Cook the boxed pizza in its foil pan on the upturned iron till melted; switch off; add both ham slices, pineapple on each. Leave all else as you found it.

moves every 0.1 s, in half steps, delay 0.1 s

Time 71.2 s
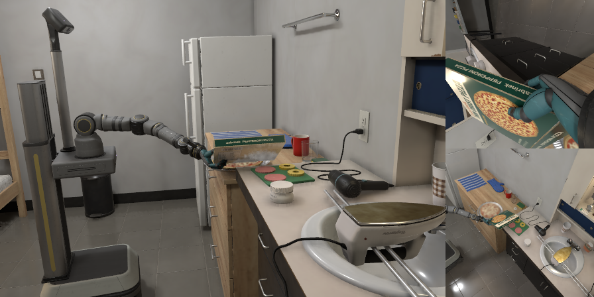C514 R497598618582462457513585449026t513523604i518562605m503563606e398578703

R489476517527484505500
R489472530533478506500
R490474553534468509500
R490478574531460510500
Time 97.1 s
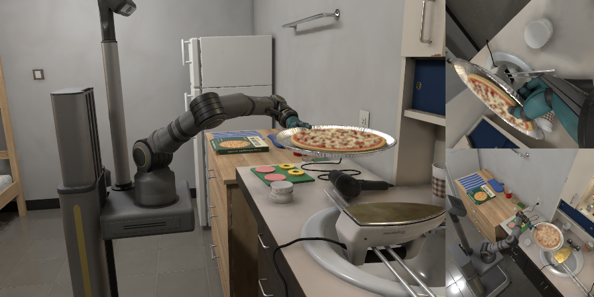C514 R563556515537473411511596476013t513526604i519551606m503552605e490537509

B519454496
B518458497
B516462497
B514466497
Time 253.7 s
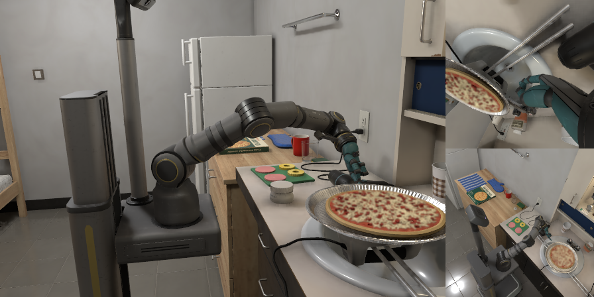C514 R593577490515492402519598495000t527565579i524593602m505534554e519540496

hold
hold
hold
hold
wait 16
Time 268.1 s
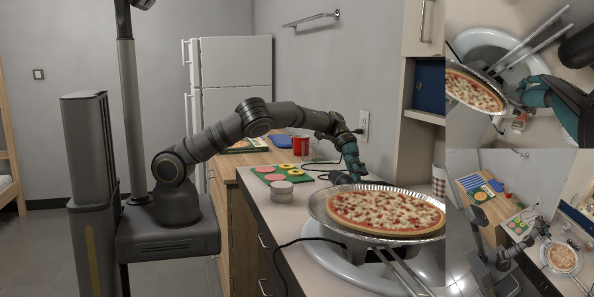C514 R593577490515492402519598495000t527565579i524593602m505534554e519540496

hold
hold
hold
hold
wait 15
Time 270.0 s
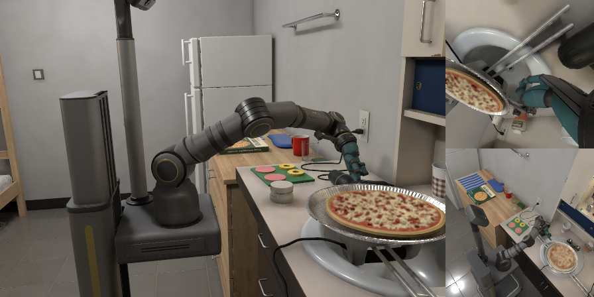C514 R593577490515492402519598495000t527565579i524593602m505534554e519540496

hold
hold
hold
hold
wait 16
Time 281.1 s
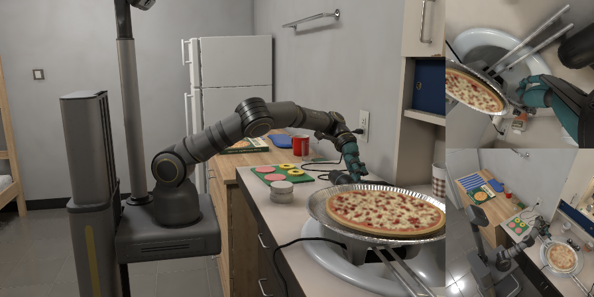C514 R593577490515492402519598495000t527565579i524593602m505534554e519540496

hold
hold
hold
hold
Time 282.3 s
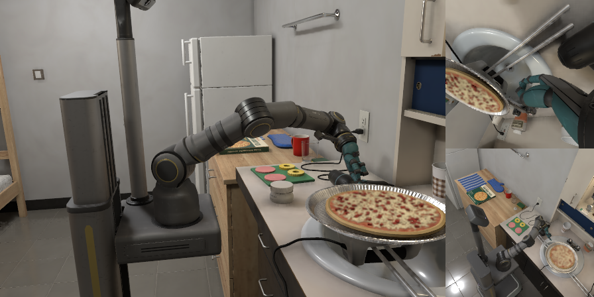C514 R593577490515492402519598495000t527565579i524593602m505534554e519540496

hold
hold
hold
hold
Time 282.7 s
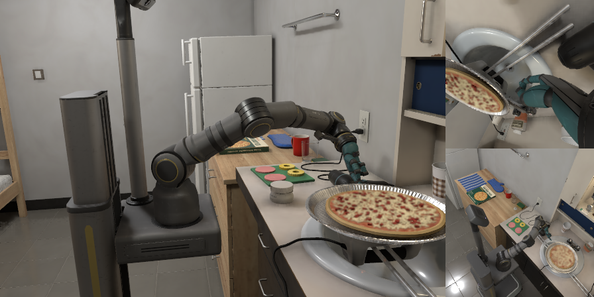C514 R593577490515492402519598495000t527565579i524593602m505534554e519540496

hold
hold
hold
hold
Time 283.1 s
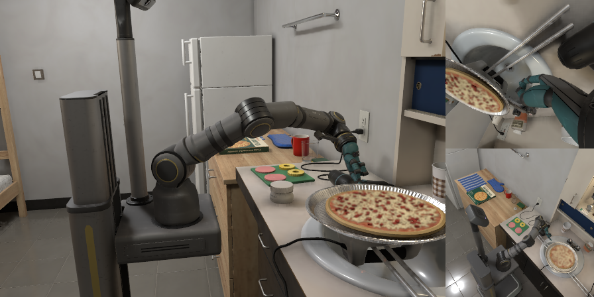C514 R593577490515492402519598495000t527565579i524593602m505534554e519540496

hold
hold
hold
hold
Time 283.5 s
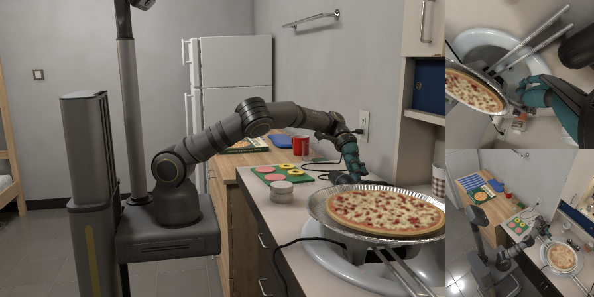C514 R593577490515492402519598495000t527565579i524593602m505534554e519540496

hold
hold
hold
hold
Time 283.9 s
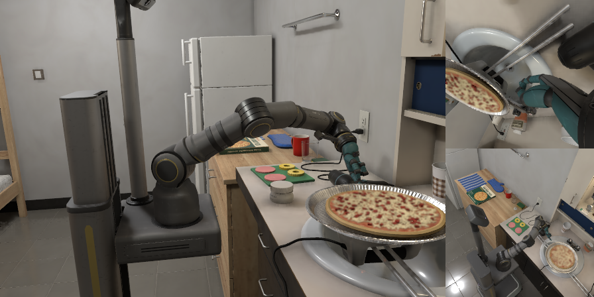C514 R593577490515492402519598495000t527565579i524593602m505534554e519540496

hold
hold
hold
hold
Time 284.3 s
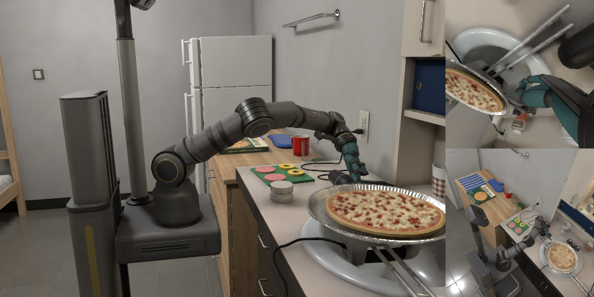C514 R593577490515492402519598495000t527565579i524593602m505534554e519540496

hold
hold
hold
hold
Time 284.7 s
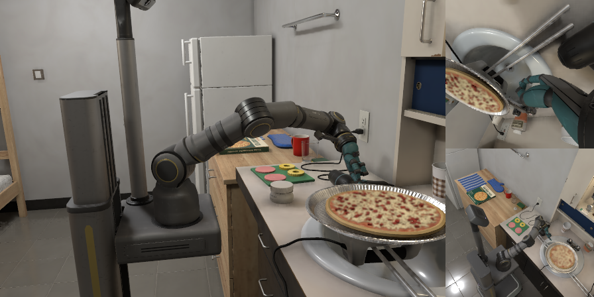C514 R593577490515492402519598495000t527565579i524593602m505534554e519540496

hold
hold
hold
hold
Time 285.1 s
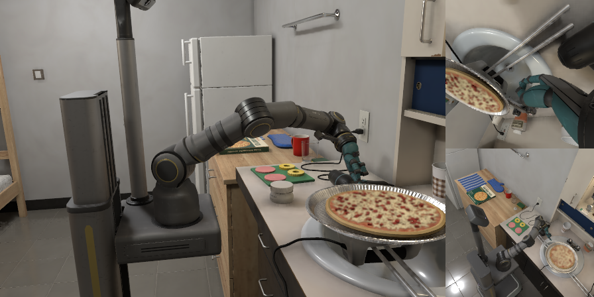C514 R593577490515492402519598495000t527565579i524593602m505534554e519540496

hold
hold
hold
hold
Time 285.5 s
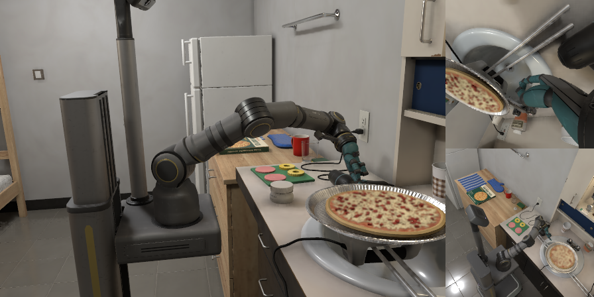C514 R593577490515492402519598495000t527565579i524593602m505534554e519540496

hold
hold
hold
hold
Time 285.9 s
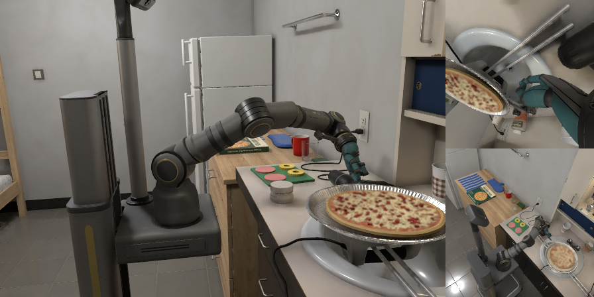C514 R593577490515492402519598495000t527565579i524593602m505534554e519540496

hold
hold
hold
hold
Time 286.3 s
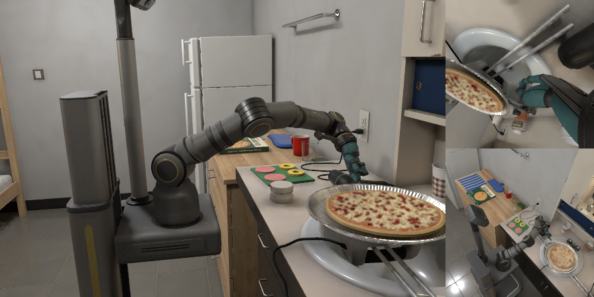C514 R593577490515492402519598495000t527565579i524593602m505534554e519540496

hold
hold
hold
hold
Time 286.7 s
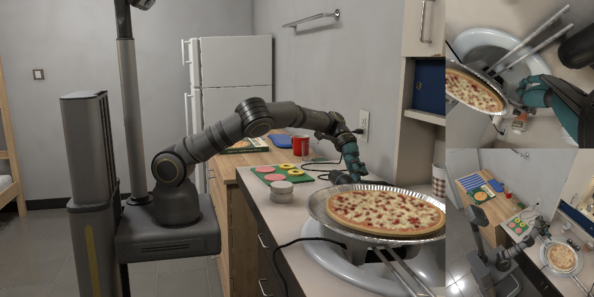C514 R593577490515492402519598495000t527565579i524593602m505534554e519540496

hold
hold
hold
hold
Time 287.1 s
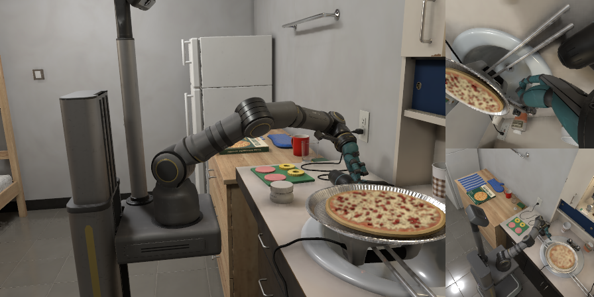C514 R593577490515492402519598495000t527565579i524593602m505534554e519540496

hold
hold
hold
hold
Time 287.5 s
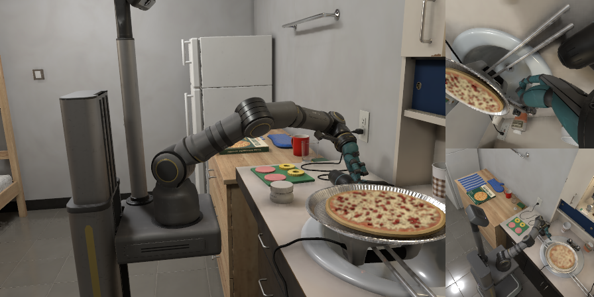C514 R593577490515492402519598495000t527565579i524593602m505534554e519540496

hold
hold
hold
hold
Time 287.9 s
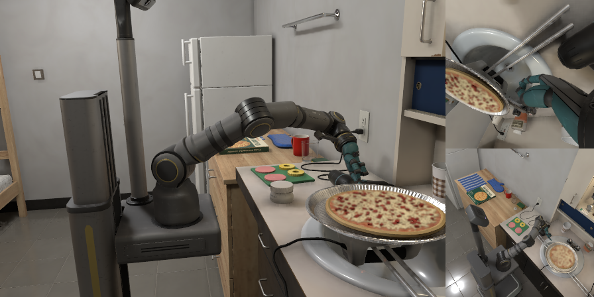C514 R593577490515492402519598495000t527565579i524593602m505534554e519540496

hold
hold
hold
hold
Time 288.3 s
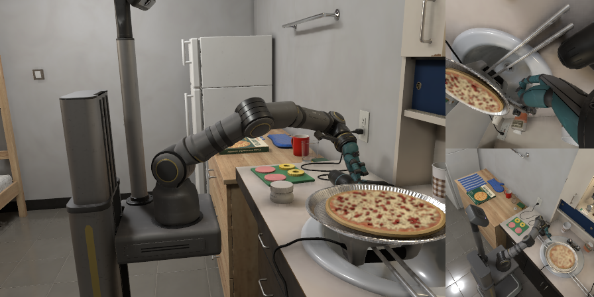C514 R593577490515492402519598495000t527565579i524593602m505534554e519540496

hold
hold
hold
hold
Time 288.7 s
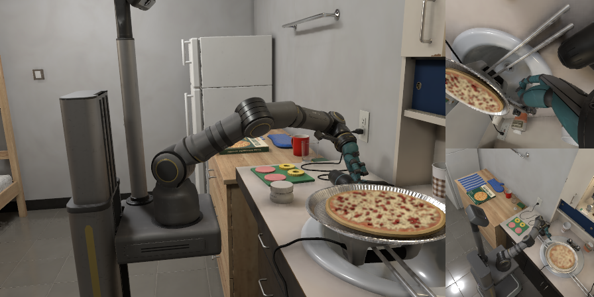C514 R593577490515492402519598495000t527565579i524593602m505534554e519540496

hold
hold
hold
hold
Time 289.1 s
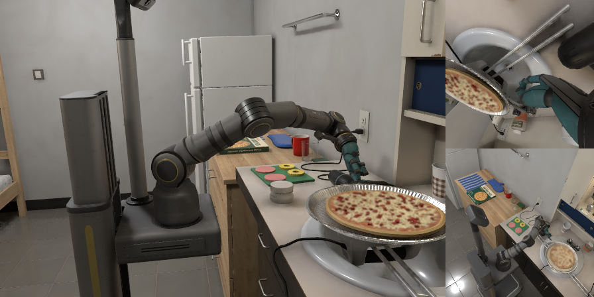C514 R593577490515492402519598495000t527565579i524593602m505534554e519540496

hold
hold
hold
hold
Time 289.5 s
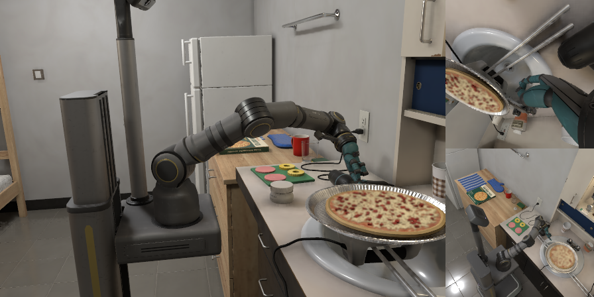C514 R593577490515492402519598495000t527565579i524593602m505534554e519540496

hold
hold
hold
hold
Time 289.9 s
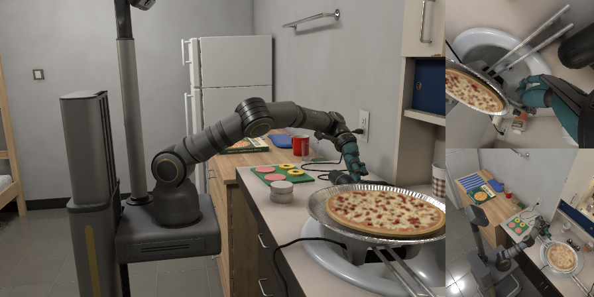C514 R593577490515492402519598495000t527565579i524593602m505534554e519540496

hold
hold
hold
hold
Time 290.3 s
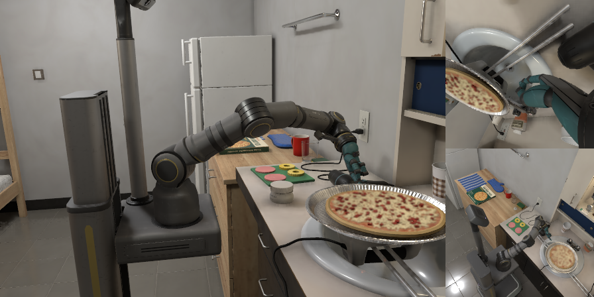C514 R593577490515492402519598495000t527565579i524593602m505534554e519540496

hold
hold
hold
hold
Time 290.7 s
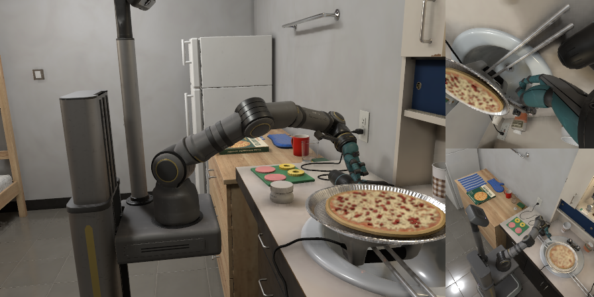C514 R593577490515492402519598495000t527565579i524593602m505534554e519540496

hold
hold
hold
hold
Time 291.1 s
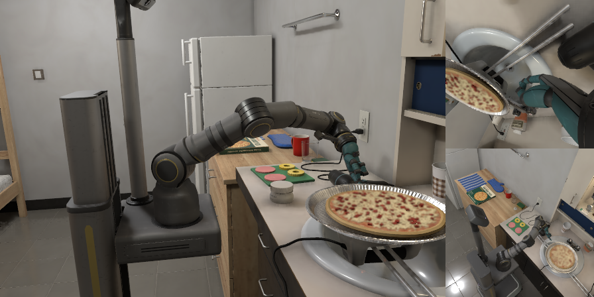C514 R593577490515492402519598495000t527565579i524593602m505534554e519540496

hold
hold
hold
hold
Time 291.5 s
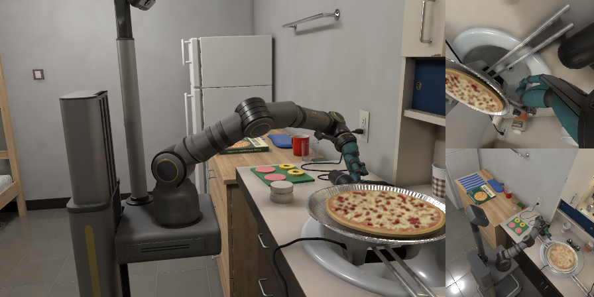C514 R593577490515492402519598495000t527565579i524593602m505534554e519540496

hold
hold
hold
hold
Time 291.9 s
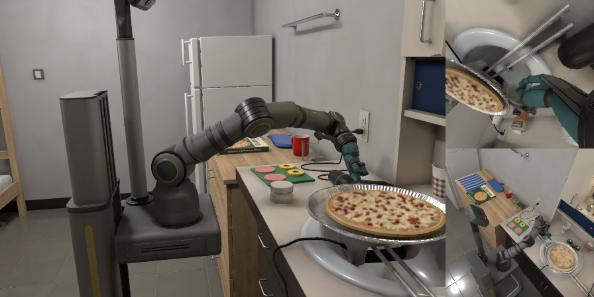C514 R593577490515492402519598495000t527565579i524593602m505534554e519540496

hold
hold
hold
hold
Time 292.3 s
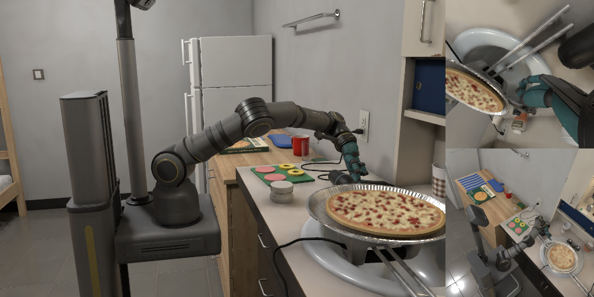C514 R593577490515492402519598495000t527565579i524593602m505534554e519540496

hold
hold
hold
hold
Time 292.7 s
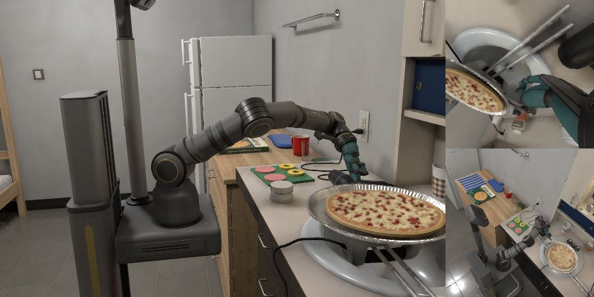C514 R593577490515492402519598495000t527565579i524593602m505534554e519540496

hold
hold
hold
hold
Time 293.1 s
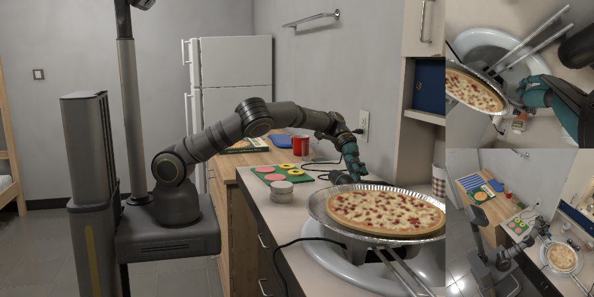C514 R593577490515492402519598495000t527565579i524593602m505534554e519540496

hold
hold
hold
hold
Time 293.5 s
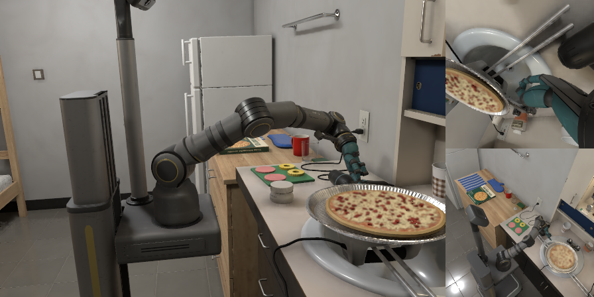C514 R593577490515492402519598495000t527565579i524593602m505534554e519540496

hold
hold
hold
hold
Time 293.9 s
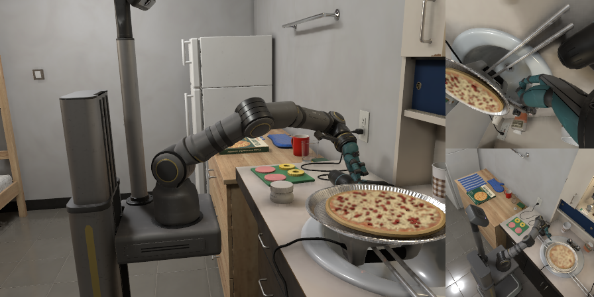C514 R593577490515492402519598495000t527565579i524593602m505534554e519540496

hold
hold
hold
hold
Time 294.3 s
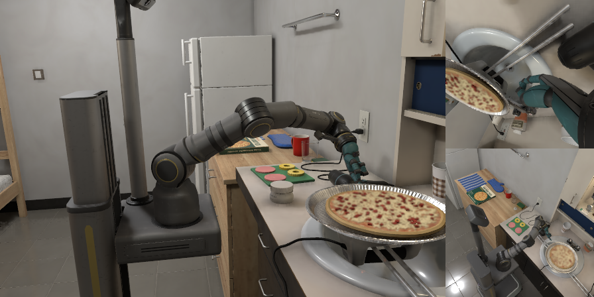C514 R593577490515492402519598495000t527565579i524593602m505534554e519540496

hold
hold
hold
hold
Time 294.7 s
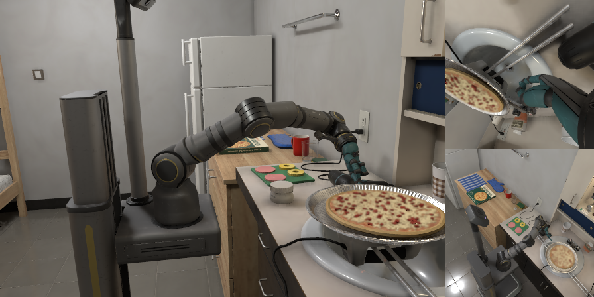C514 R593577490515492402519598495000t527565579i524593602m505534554e519540496

hold
hold
hold
hold
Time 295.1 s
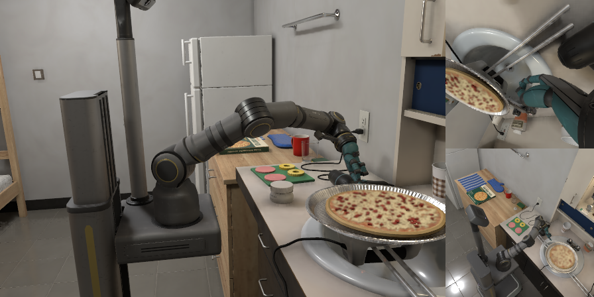C514 R593577490515492402519598495000t527565579i524593602m505534554e519540496

hold
hold
hold
hold
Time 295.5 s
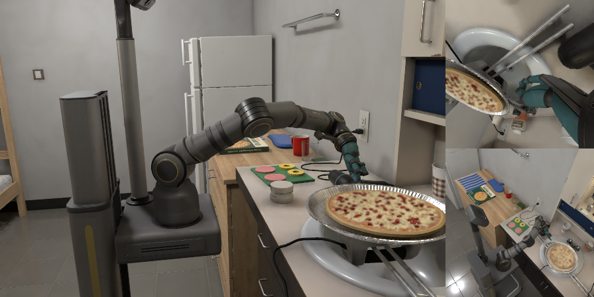C514 R593577490515492402519598495000t527565579i524593602m505534554e519540496

hold
hold
hold
hold
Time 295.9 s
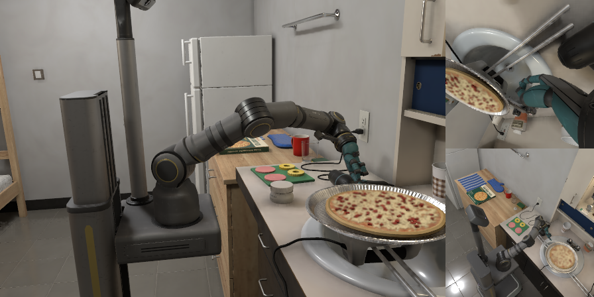C514 R593577490515492402519598495000t527565579i524593602m505534554e519540496

hold
hold
hold
hold
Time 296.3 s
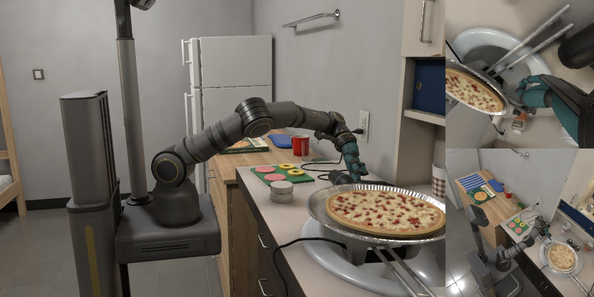C514 R593577490515492402519598495000t527565579i524593602m505534554e519540496

hold
hold
hold
hold
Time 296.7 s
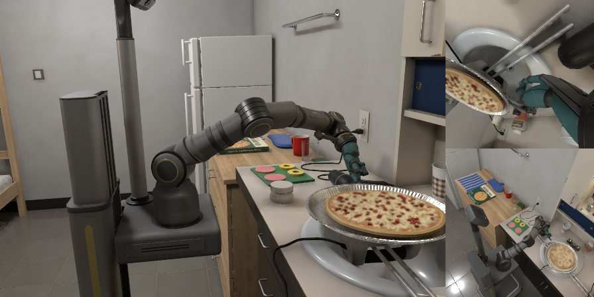C514 R593577490515492402519598495000t527565579i524593602m505534554e519540496

hold
hold
hold
hold
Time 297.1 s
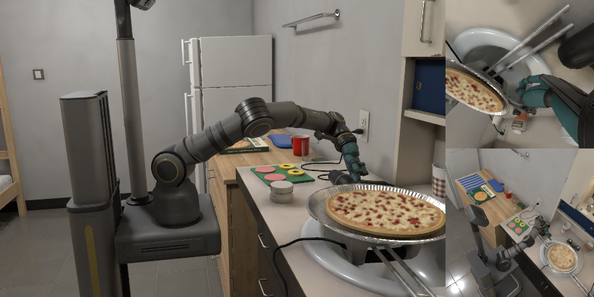C514 R593577490515492402519598495000t527565579i524593602m505534554e519540496

hold
hold
hold
hold
